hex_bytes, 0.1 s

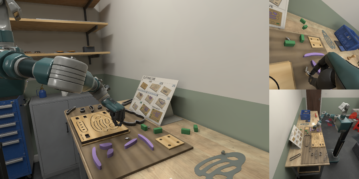R -98 321 778, 0 100 -1, 95 -1 -30, 0, tips 15 36 124, 16 56 125, 6 44 67, -10 42 59, -22 41 53. Base. Camera 416, -1 19 98, 100 5 0

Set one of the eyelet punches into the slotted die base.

8AE7218017FA7FD676FFF800800800800800800800800800800800800800800800800800800
